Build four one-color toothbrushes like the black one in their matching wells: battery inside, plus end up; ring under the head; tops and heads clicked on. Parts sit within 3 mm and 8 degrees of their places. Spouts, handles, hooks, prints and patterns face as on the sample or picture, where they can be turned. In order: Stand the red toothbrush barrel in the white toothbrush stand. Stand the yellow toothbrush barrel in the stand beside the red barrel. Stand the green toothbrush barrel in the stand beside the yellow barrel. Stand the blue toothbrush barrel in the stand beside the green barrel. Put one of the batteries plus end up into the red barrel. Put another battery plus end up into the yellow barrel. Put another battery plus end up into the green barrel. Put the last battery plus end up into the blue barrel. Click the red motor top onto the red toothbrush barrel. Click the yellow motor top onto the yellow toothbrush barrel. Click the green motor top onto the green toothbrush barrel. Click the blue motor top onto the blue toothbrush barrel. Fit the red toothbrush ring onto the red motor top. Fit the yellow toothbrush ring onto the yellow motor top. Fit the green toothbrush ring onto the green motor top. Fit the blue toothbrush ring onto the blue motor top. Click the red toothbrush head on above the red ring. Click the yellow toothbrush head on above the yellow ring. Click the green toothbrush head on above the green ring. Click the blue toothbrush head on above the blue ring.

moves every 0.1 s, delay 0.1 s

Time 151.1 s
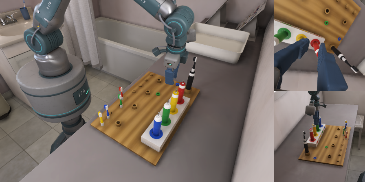C541 R538605395510597521545477586029e451502412

R487539537500504499500
R488541534500504499500
R489543531500504499500
R491545527500504499500
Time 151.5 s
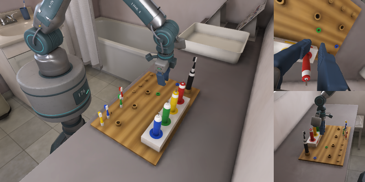C541 R533621410512597521549476584024e452501418

R493545521500503499500
R494541515500503499500
R496530509
R498519504500502500500
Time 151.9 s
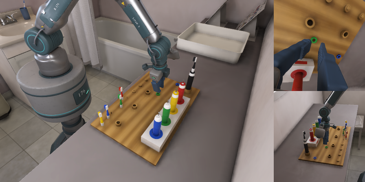C541 R531640418514597520553476581024e458506421

R499508501
hold
hold
hold
R499504500
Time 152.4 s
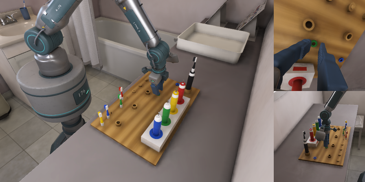C541 R531643419514597520554476581024e461508421

R500510501
R500512501
R500509500
R499506500
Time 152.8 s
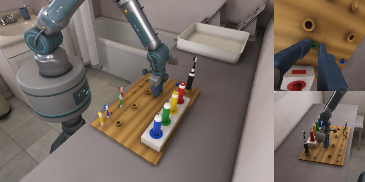C541 R531647419514597520554476581024e463510421

R499503500
R499501500
R499502500501499500495
R499503500
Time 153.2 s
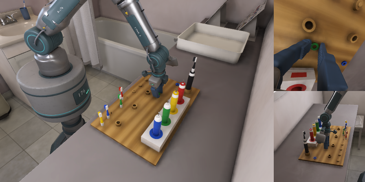C541 R531648419514597520554476581023e464511420

R499504501500500499500
R499503501500500499497
R499503501500500500500
hold
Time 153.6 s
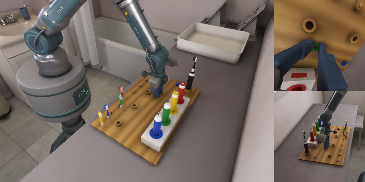C541 R531649419514597520553476581019e464511420

R499503501500500500496
R499503501500500500508
hold
hold
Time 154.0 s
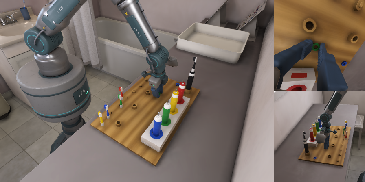C541 R531649419514597520554476581019e464512420

R499502501501500500510
R500500501501501500505
R499499500500508500500
R499498499500515500500
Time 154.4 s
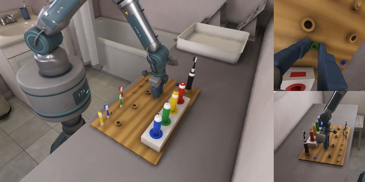C541 R531648419514597520554476581026e464511420

R500498500501517499500
R500500500501514499500
R500502500500508500500
R499503500500503500494
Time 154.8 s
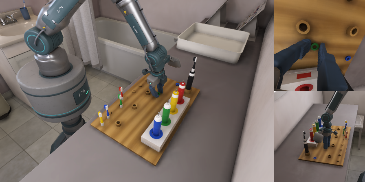C541 R531648419518597517569475568024e463510421

hold
R499504500
hold
hold
R499503500500500500506
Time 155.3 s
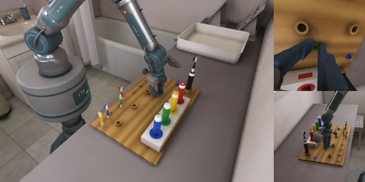C541 R532648419519597516571475566018e463510421

R499502500500498500500
R498499502500492500500
R498496503500484500500
R498496503500480500500
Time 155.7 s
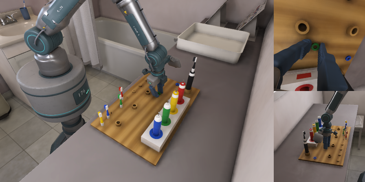C541 R531648419517597517567476571024e463510421

R498497501500479499500
R497500501500482500500
R497502501500485500500
R498503501500491500500
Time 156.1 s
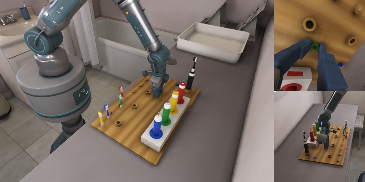C541 R531648420512597521545476586024e464511421

R498502500501496500494
R499503500
R500504500
hold
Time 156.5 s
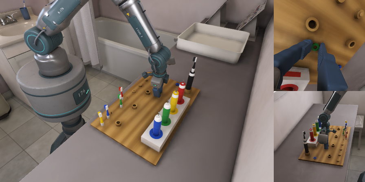C541 R530649420510597522540475588020e465512420

R500503501500501500497
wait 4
R499498499
R499490496
R499477488500502500500
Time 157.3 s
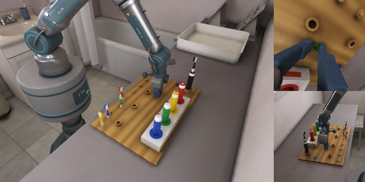C541 R531648420510597522540476588020e465513420

R499465480
R499459471500503500500
R500458467500503500500
R500458464500504500500
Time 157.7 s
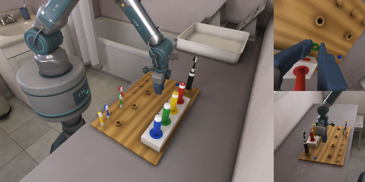C541 R531635411511597522543475587020e459507418

R500459463500503501500
R499460462500503501500
R500462460500503501500
R500462459500503500500
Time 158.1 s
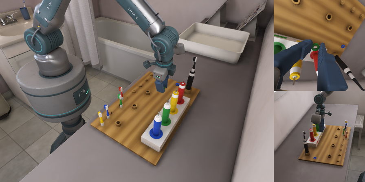C541 R531619395512597522547475585020e452502412

R500464458499503500500
R500466457499503500500
R500470457500503501500
R500481458500503501500
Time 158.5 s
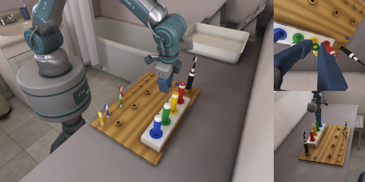C541 R531604378512597521551476583020e447501407

R500493461
R499504475500502500500
R499509489
R499507499
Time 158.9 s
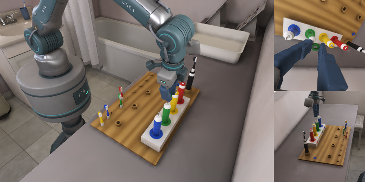C541 R531603364512597522554475581020e448505399

hold
hold
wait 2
R500499502
hold
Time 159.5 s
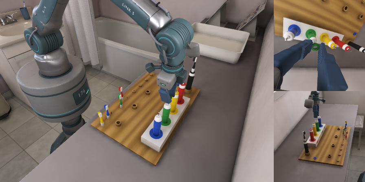C541 R531604364512597521554476581020e449506399

R500499502
hold
hold
R499500501
R499502501
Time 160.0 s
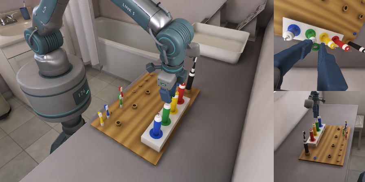C541 R531604364512597521554476581020e449506399

R499504501
R499504501
R499504502
R499504502
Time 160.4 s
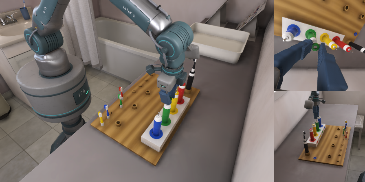C541 R531606364512597521554476581020e450506399

R499505501
R499505501
R499505501
R499504501
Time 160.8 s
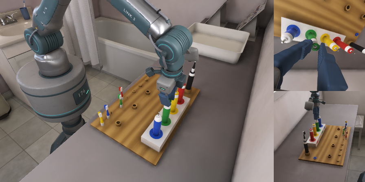C541 R531609364512597521554476581020e450507398

R499504501
R499504501
R499505502
R499505501
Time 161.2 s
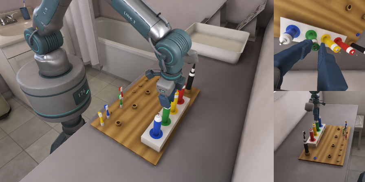C541 R531611364512597521554476581020e451508398

R499503501
R500501501
hold
hold
hold
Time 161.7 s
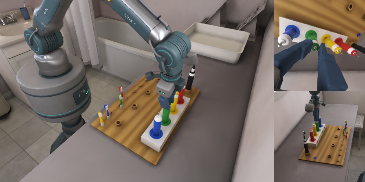C541 R531612364512597521554476581020e451508398

R499498502500500500509
hold
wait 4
R500497502
R501495503
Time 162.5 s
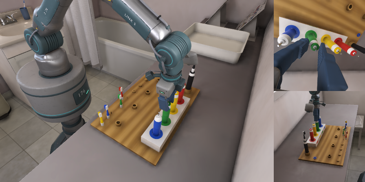C541 R531612364512597521554476581029e451508398

R501490504
R501484505499501499500
R503475513499503499500
R507469523500504500500
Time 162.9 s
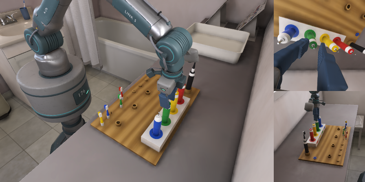C541 R532609365513597521554476581029e450507399

R513472536500504500500
R518481546500504500494
R519491552500504500500
R520498553500504500500
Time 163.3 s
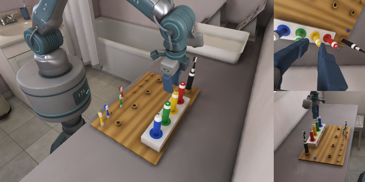C541 R537599378514597520559476577026e449502407

R519504552500504499500
R519507552500505499500
R519509551500505499500
R519512551500504500500
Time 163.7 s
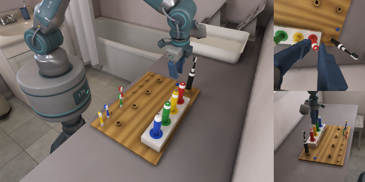C541 R545600399516597518563476574023e452501416

R519515550500504499500
R519516550500505499500
R518518549500505499500
R518520547501504499500
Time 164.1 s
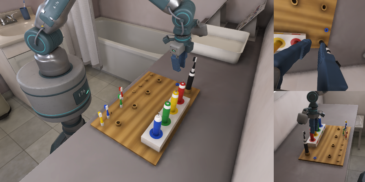C541 R553606420517597517568476569023e457504425

R516526543501504499500
R514532536500504499500
R508542522
R503549508
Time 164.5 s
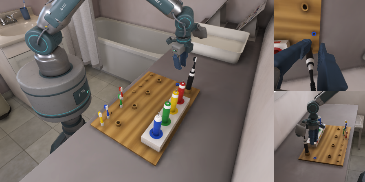C541 R561617438518597516572476565023e464510433

R499550499
R498545498
R498532499
R499520500
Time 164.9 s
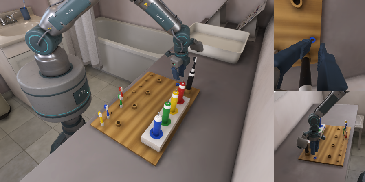C541 R562637440518597516572476565023e472519434

R499508499
hold
hold
R499498500
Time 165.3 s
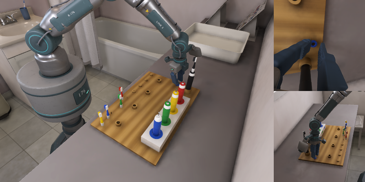C541 R562643440519597516572476565023e474522434

hold
hold
R498498499
R498498498
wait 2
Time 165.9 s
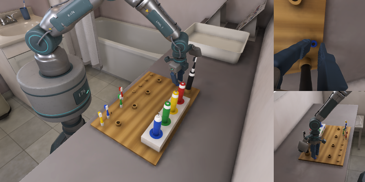C541 R562643440519597516572476565023e474522434

hold
R500505499
R501511500
R500513500
R500508500501501500500
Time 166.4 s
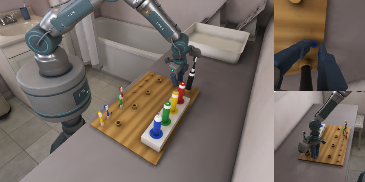C541 R562645439519597516572476565023e475524434

R499504499
R499503499500500500500
R499503500
R499503500500500500495
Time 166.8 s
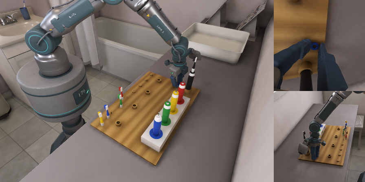C541 R562648439519597516573475564023e476525433

hold
R499504500
hold
hold
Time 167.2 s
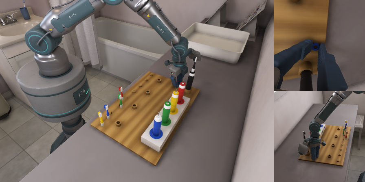C541 R562649439519597516573476564020e476526433

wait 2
R499502500500500500504
R499501500500501500500
R500498500500506499500
R500496500500511499500
R499498500501513500500
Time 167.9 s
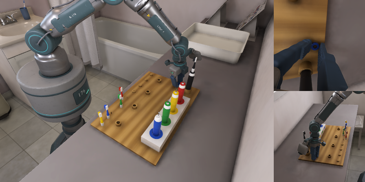C541 R563648439519597515575476562023e476525434

R499500500501511500500
R499502499500506500500
R499503500500502500495
hold
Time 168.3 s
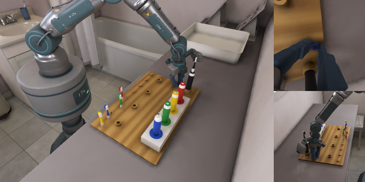C541 R563648439521597512583475550023e475525435

R499504500
R499504500
R499504500500500499497
hold
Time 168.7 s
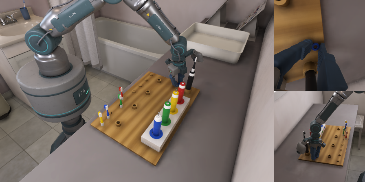C541 R563648439521597512583476550020e476525435

R499503501500500500500
hold
hold
R499498501
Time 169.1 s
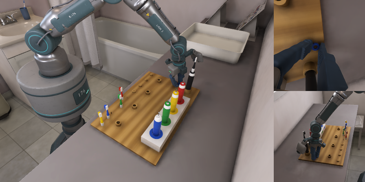C541 R563648439521597512583476550020e476525435

R499490501
R499474500
R498458499
R498448499
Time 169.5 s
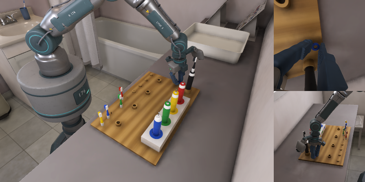C541 R563642439521597512583476550020e474522435

R498446499
R497446494500499500500
R493448486500497500500
R488455475500496500500
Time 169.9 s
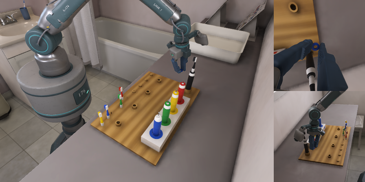C541 R562621438521597512583475551020e466512435

R483463465501496501500
R480472457501497501500
R479477454500497500500
R477482453500496500500
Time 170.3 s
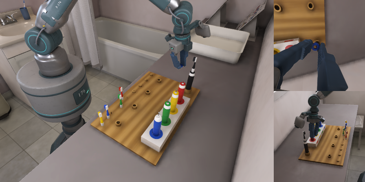C541 R555607423521597514580475555020e458504429

R476485452500496501500
R477487450500496501500
R477490451500496501500
R477492451500496500500
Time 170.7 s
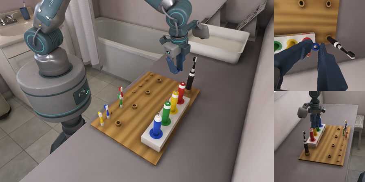C541 R546602404519597515577475559020e451500420

R477494451500497500500
R476495451500497501500
R477496451499496501500
R477498451499496500500
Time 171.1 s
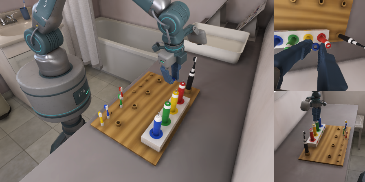C541 R537600383518597517574475563020e447499411

R477500451500496500500
R476501451500497501500
R477503451499497501500
R479505455499497500500
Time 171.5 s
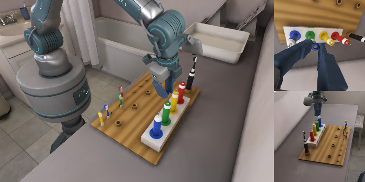C541 R528600363517597518570475567020e444500402

R481507461500497500500
R487507474500497500500
R492507486
R497504496
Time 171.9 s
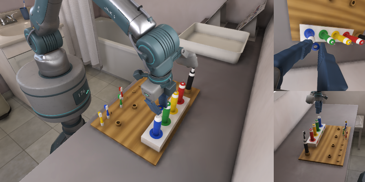C541 R522603348516597519567475570020e443504393

hold
hold
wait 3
R500498503
hold
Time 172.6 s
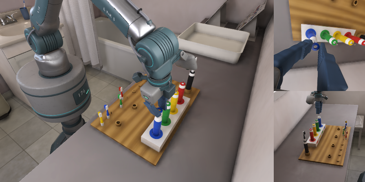C541 R521604347516597518567476570020e443505392

hold
R499499501
hold
R499500501
R499502501
R498504501
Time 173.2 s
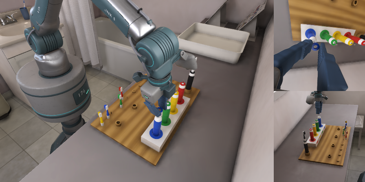C541 R521604348516597518567476570020e443505393

R498504501
R499504501
R499505501
R499505501
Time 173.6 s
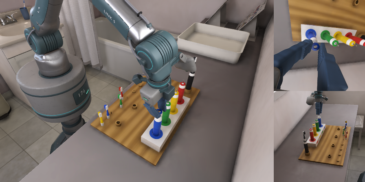C541 R521606348516597518567476570020e444505392

R499504501
R500504502
R500504502
R499504502
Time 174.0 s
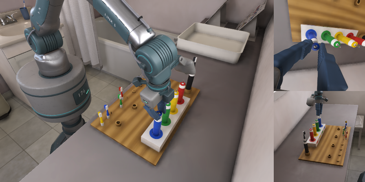C541 R521609348516597518567475570020e444506392

R499504501
R499505501
R499505501
R499503501
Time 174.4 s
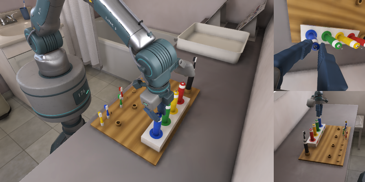C541 R521611348516597518567476570020e445507391

hold
hold
hold
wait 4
R500498502500500500509
